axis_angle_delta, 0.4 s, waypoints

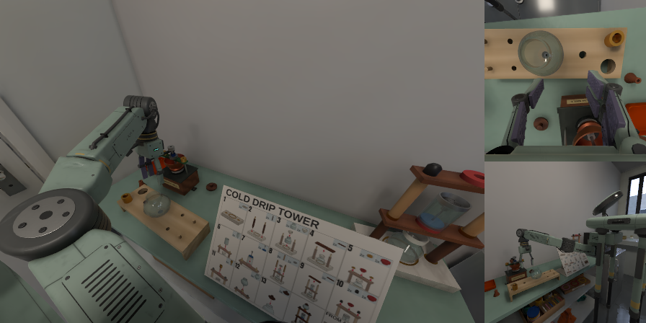R 501 536 957, -17 1 -98, 9 100 -1, 66. Base. Camera 235 39 1348, 73 36 -58, 44 -90 0

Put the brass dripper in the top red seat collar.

position: -6.2 10.7 -3.2; rotation: 0.18 0.63 -0.76 21.0
base: 0.0 0.0 0.0
